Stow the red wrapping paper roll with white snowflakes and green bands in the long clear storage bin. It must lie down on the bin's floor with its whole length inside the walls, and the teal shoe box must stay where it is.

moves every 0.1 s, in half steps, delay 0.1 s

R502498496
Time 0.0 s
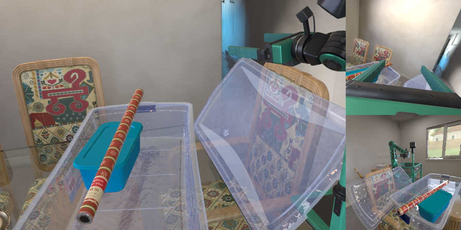C523 R553545482449507586585489552128e662493427

R491502501
R479508509e477498493
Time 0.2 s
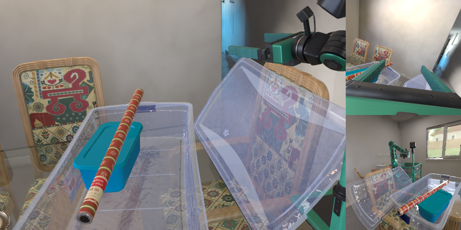C523 R553545483449507585585489552128e662493427

R459518522e452496495
R442524535
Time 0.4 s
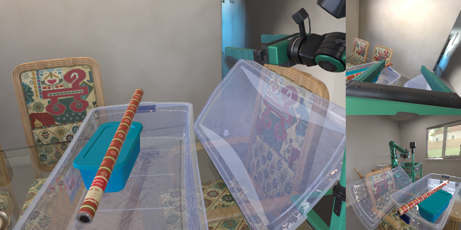C523 R550546484449507586585489552128e660493426

R427534546
R420538552
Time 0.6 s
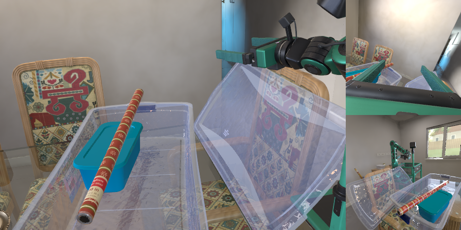C523 R543549489449508586585489552128e653492427

R417540555
R417542555
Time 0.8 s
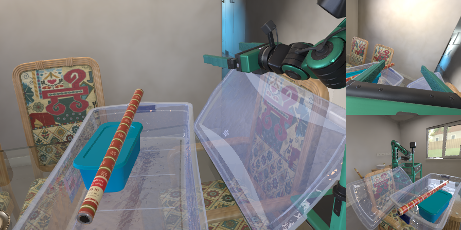C523 R534554495449508586585489551128e642492429

R419544555497498501500
R419546555493498501493
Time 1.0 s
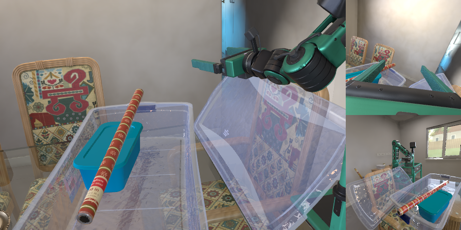C523 R525558502449508586585489552128e631493432

R430544549483498504500
R438542540472498506485
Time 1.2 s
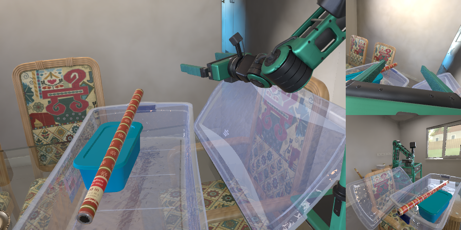C523 R517564508449511585585492552128e622495436

R448534531465496505500
R453532526461496506477
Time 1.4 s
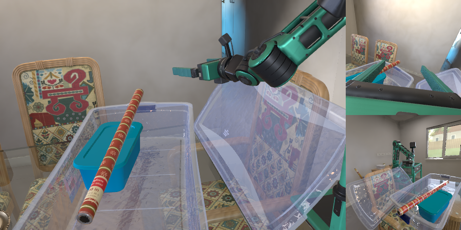C523 R511568513448519583585500553119e619496438

R459528520461496506500
R462528519461496506492
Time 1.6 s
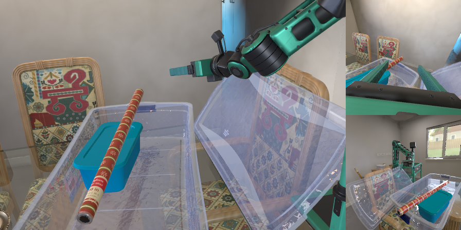C523 R506572516447529580585509553105e620496440

R463526515461496506500
R464526513459496505492
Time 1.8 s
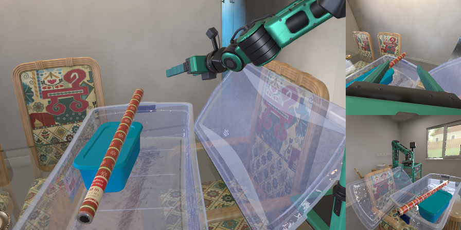C523 R502575518446538575584518551097e621496442

R465526512461496506500
R466526514461496506492
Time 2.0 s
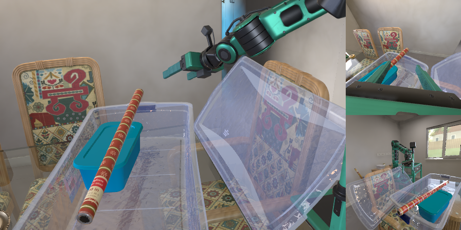C523 R498578520444548568583528549089e622496443

R467526512461496506500
R468524510461496506492
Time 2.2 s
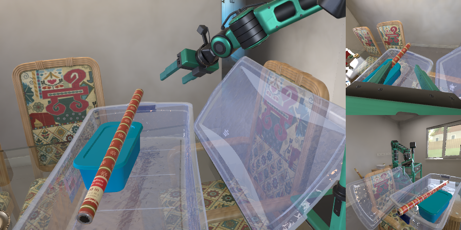C523 R495580521443554562582534546081e621496446

R468524510461498506500
R468524510463498506492e468518552
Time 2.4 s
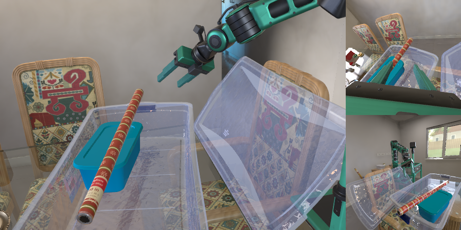C523 R491584524441562551581544540073e620497449

R468524510462496508500e466522557
R466526510460496507495
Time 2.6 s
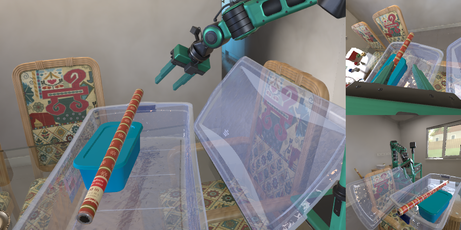C523 R487587525439567542579551533065e618498453

R465526512461498506500
R461528510461496506500
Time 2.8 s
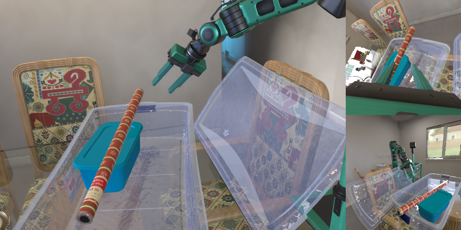C523 R484590527437571532578557526060e616500458

R461530510463496506500
R461532510463498506500
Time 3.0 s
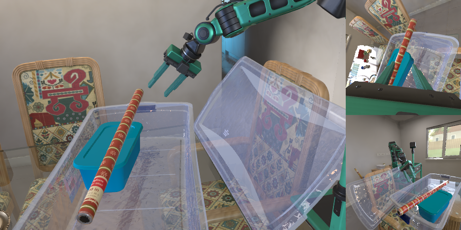C523 R481592527436573524577561520060e613503464

R456534506463498506500
R456536508465498507500
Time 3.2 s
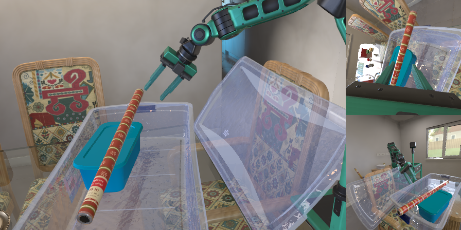C523 R475596529434574511575566510060e610506472

R460532503472498506500
R468528500481498505500
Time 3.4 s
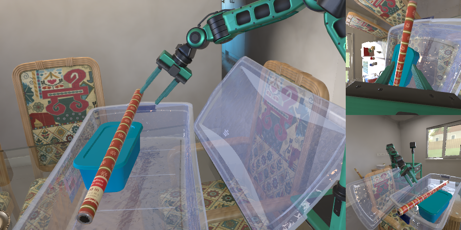C523 R471600530432573502573568502060e606511480

R480516496488498504500
R493506497
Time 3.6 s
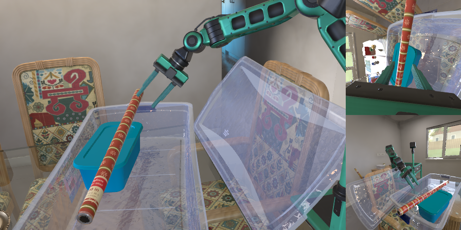C523 R468603530431573497573569499060e604516486

hold
hold
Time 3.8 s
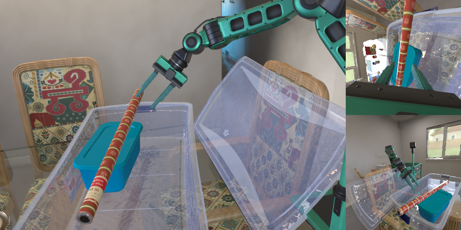C523 R467604530431572495572569497060e603517488

hold
hold
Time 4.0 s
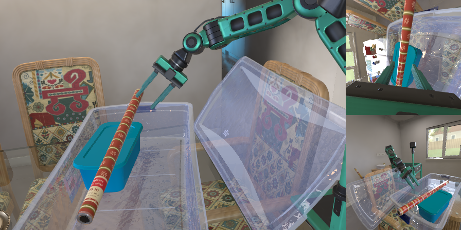C523 R467604530431572495572569497060e603517488

hold
R500496494
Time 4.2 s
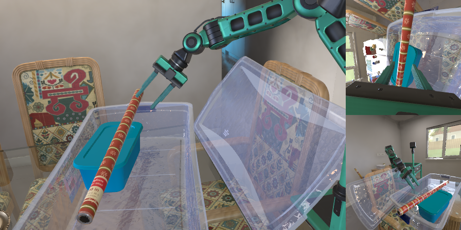C523 R467604530431572495572569497060e603517488

hold
R500496496
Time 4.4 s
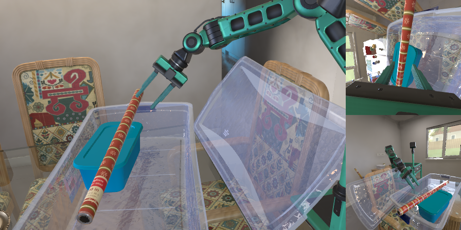C523 R467603530431572495572569498060e603517487

hold
hold
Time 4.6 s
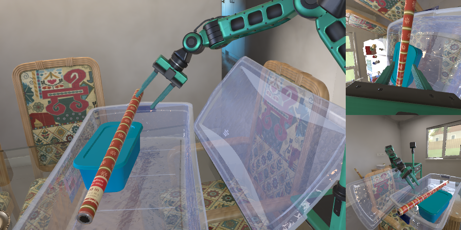C523 R467603530431572495572569497060e603517487

hold
Re501522535
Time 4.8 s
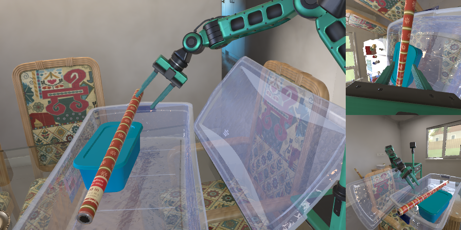C523 R467603530431572495572569498060e603517487

Re510526549
Re512530555
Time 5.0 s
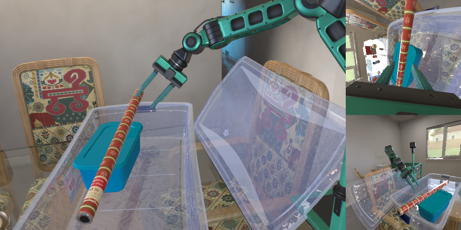C523 R467603530431572495572569498060e604517488

Re510532554
Re510534554
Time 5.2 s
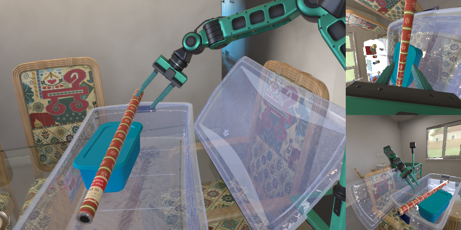C523 R467603530431572495572569498060e606518492

Re510536554
Re508538553
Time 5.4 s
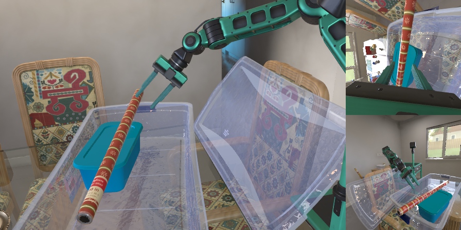C523 R467603530431572495572569498060e608520496

Re507540552
Re505542552
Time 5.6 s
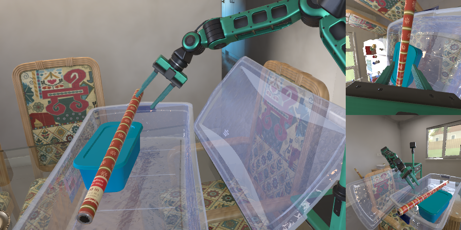C523 R467603530431572495572569498060e610522499

Re504544554
Re502544548
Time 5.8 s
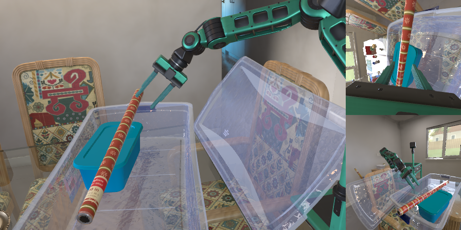C523 R467603530431572495572569498060e612524503

hold
hold
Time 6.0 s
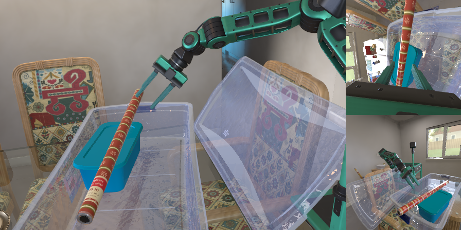C523 R467603530431572495572569497060e613527507

hold
hold
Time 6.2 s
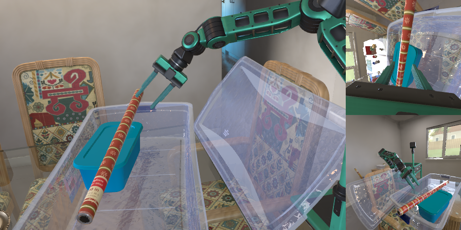C523 R467603530431572495572569498060e613527507

R492510499501500503500
R480524501502500505500
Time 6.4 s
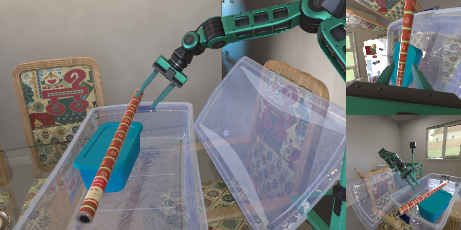C523 R467603530431572495572569498060e613527507

R465538501503500510500
R455542499503500514500
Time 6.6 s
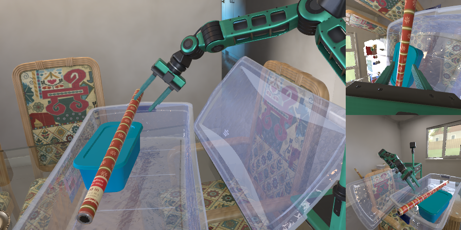C523 R465606530429571496571570498060e612529508

R448546500502500512500e462568540
R449544498503500510500
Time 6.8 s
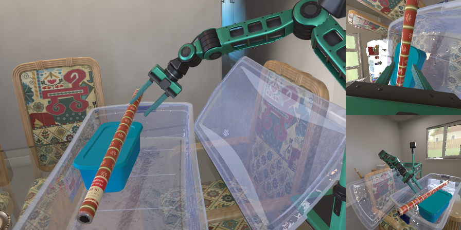C523 R459612531426567496567575499060e609533511

R458534496
R471524497
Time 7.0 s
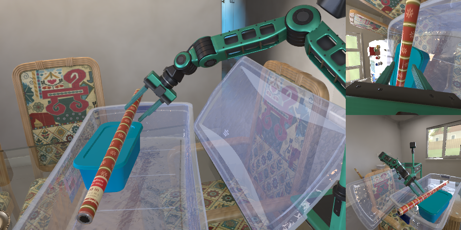C523 R453617531424565497565576500060e605538513

R476518495500500500500
R481514499
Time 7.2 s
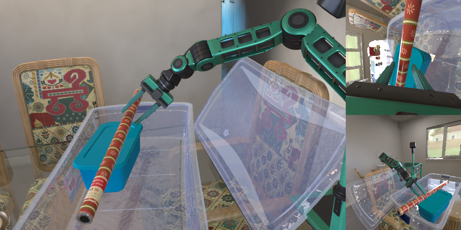C523 R450619530424564497565576500060e602541514

R488506497
R496502498
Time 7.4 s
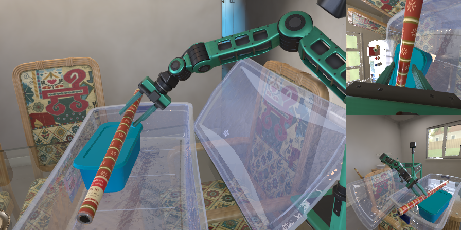C523 R448621530424565497565576500060e599542514

hold
R502498496500500500466
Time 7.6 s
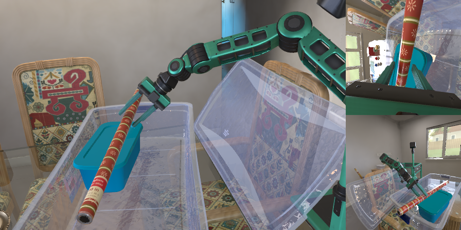C523 R448621530424565497565576500060e599543514

hold
hold
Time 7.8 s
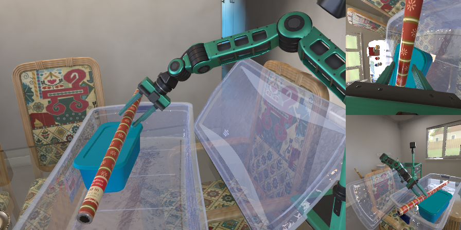C523 R448621530424565497565576500060e599543514

hold
hold
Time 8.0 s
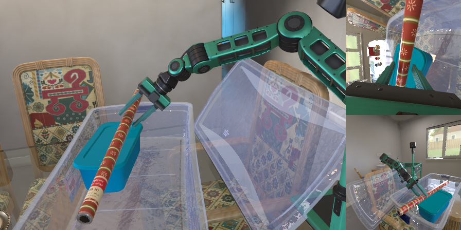C523 R448621530424565497565576500045e599543514

hold
hold
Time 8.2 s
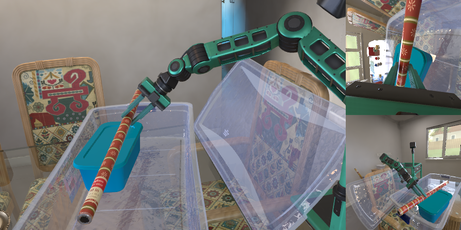C523 R448621530424565497565576500034e599543514

hold
hold
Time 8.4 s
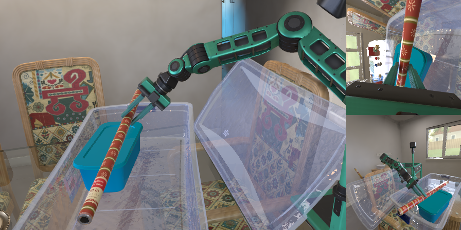C523 R448621530424565497565576500035e599543514

R506488490
R514480482
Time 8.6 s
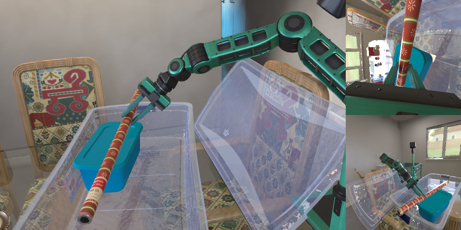C523 R448621530424565497565576500035e599543514

R522472472499500497500
R530472463496498490500
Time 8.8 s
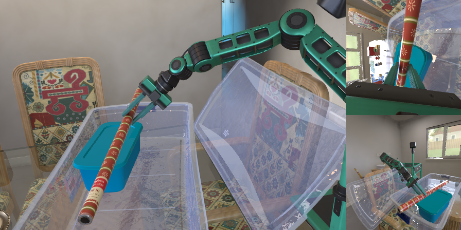C523 R450619528424565497565576500035e600541513

R544472447493498480500e504478484
R553480435494498472500e497474475
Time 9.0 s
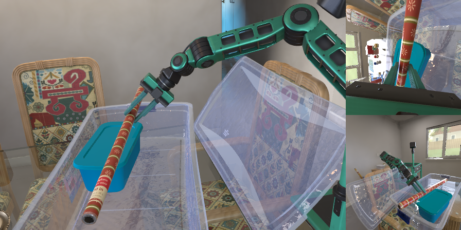C523 R453616524427568496568573500035e602537510

R558490427494498467500e490476468
R560506427493498465500e481482468
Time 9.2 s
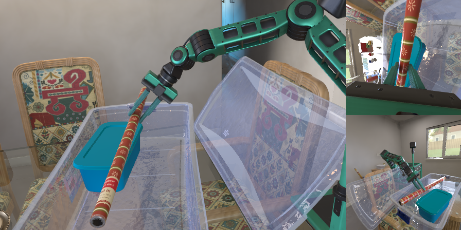C523 R459615517435576494576565499035e603532507

R555520434492500466500e477496477
R548526442494500472500
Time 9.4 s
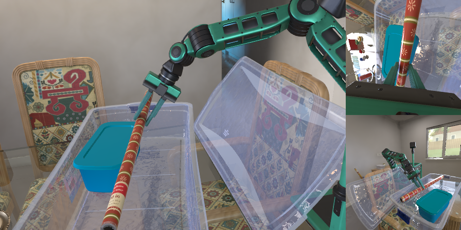C523 R465616510445583492583555498035e602528502

R535526456495498481500
R523520471496498488500
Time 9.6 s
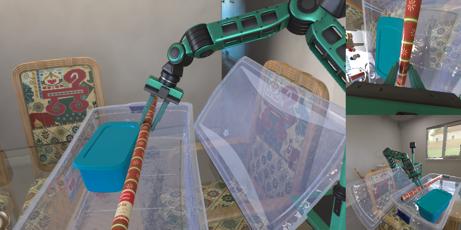C523 R470619504453588491588547498035e600526498

R512512486
hold
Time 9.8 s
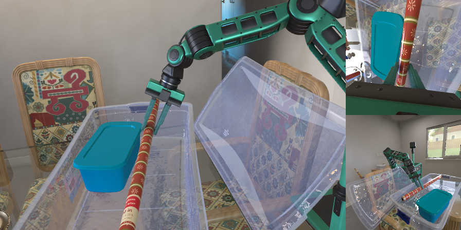C523 R472621502456589490590544498035e599526497

hold
R500498496496500500500
